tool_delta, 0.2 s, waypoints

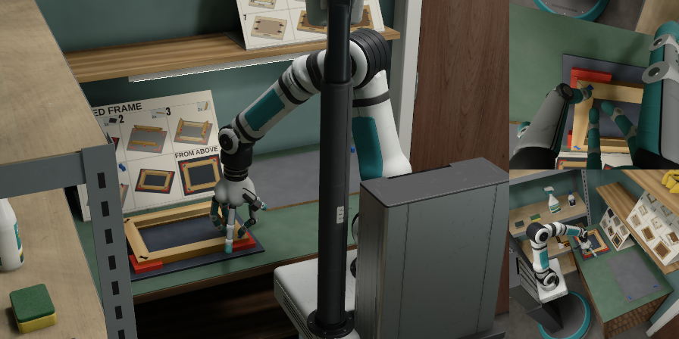R -74 925 1561, -7 100 3, -92 -8 38, 24, tips 0 -20 147, 112 -36 130, 12 17 147, -12 16 147, -111 -36 131. Base. Camera 976, -1 44 90, 100 2 0

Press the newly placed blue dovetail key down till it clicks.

R500499507500500500501t500500500i501499499m501500500r500500500l498500498 B500500500
